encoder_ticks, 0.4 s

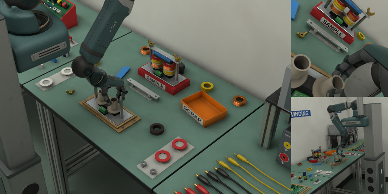R joints 7 86 132 -75 0, 326 -19 78, 0 0 -100, 99 -14 0, 21, tips 15 30 124, 23 66 125, 7 65 126. Torso joints 916. Base. Camera -419 -1095 1136, 50 60 -62, 76 -65 -1
2132,3021,3555,1194,2053,21,15,30,124,23,66,125,7,65,126,916,0,0,2048

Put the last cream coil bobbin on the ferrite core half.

2132,3006,3570,1195,2053,27,15,25,124,24,70,125,7,70,125,916,0,0,2048
